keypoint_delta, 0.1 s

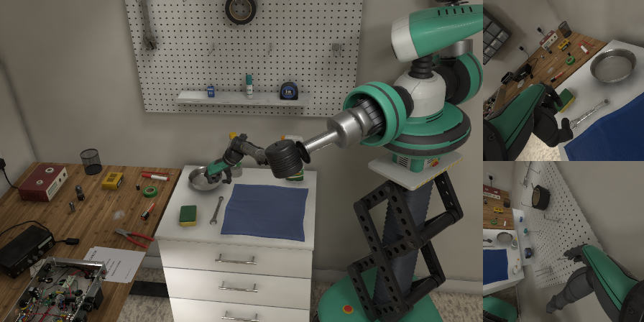R 357 418 1623, 0 100 0, -59 0 81, 96, tips 15 -12 123, 21 106 124, 4 106 125, -13 107 122, -28 104 102. L -145 1107 1483, 0 100 0, 97 0 -24, 14, tips 17 -26 107, 17 -68 108, 6 -44 74, -10 -40 66, -21 -39 60. Camera 1263, -3 56 83, 100 5 0

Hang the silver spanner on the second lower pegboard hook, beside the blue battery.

R500500500 L483549512500501501500501498t500500500i499500500m500500501r500500500l501500500
